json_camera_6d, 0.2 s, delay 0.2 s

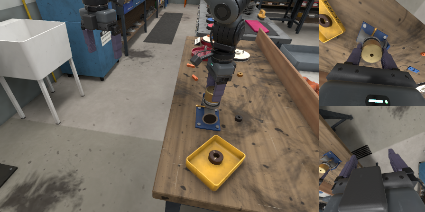R -178 -179 588, -1 78 63, -90 -28 33, 94. L 187 -46 630, -1 78 63, -11 -63 77, 56. Base. Camera 483, 1 -78 -63
{"right": {"position": [-0.178, -0.179, 0.588], "rotation": [-0.434, 0.563, -0.704, -0.901, -0.284, 0.329], "gripper": 0.094}, "left": {"position": [0.187, -0.046, 0.630], "rotation": [-0.994, 0.060, -0.093, -0.110, -0.628, 0.770], "gripper": 0.056}, "base": [0.000, 0.000, 0.000]}

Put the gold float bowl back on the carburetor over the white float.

{"right": {"position": [-0.178, -0.179, 0.588], "rotation": [-0.434, 0.562, -0.704, -0.901, -0.284, 0.329], "gripper": 0.094}, "left": {"position": [0.187, -0.043, 0.632], "rotation": [-0.994, 0.061, -0.092, -0.110, -0.627, 0.771], "gripper": 0.050}, "base": [0.000, 0.000, 0.000]}
